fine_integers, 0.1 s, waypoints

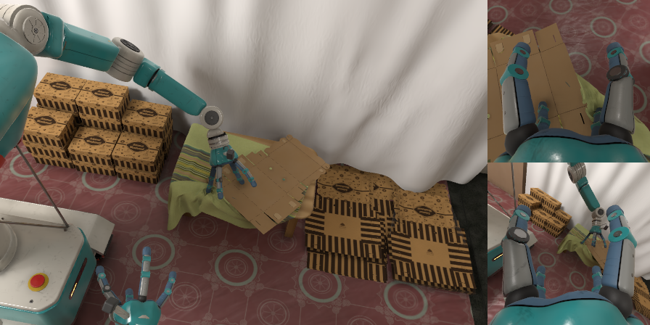R 456 -71 446, -31 94 -15, 90 25 -35, 126, tips 0 -73 123, 72 0 123, 0 72 123, -72 0 123. L 593 323 242, 41 -59 -70, -33 -81 49, 126, tips 0 73 124, 73 0 123, 0 -69 126, -83 0 119. Camera 661 -401 1263, -4 63 -78, 99 15 7
45603,-7093,44613,-12716,-12272,-6513,12610,0,-7254,12323,7236,0,12329,0,7235,12329,-7236,0,12329,59292,32275,24242,24373,-2674,6854,12610,0,7281,12353,7307,0,12293,0,-6902,12599,-8251,0,11916

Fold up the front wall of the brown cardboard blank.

45631,-7050,44588,-12724,-12278,-6509,12610,0,-7253,12323,7235,0,12329,0,7235,12329,-7235,0,12329,58469,31905,23365,24392,-2827,7056,12610,0,7288,12349,7297,0,12300,0,-7297,12287,-9484,0,10763
